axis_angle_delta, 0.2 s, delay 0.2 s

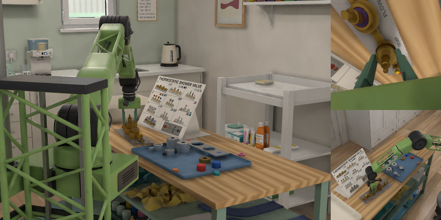R 1049 285 54, 0 0 -100, -44 90 0, 47. Base. Camera -1179 -706 628, 92 33 -20, 34 -94 0

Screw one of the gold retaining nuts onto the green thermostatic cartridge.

position: 0.0 0.0 -0.1; rotation: 0.00 0.00 1.00 0.5; gripper: 6.2
base: 0.0 0.0 0.0
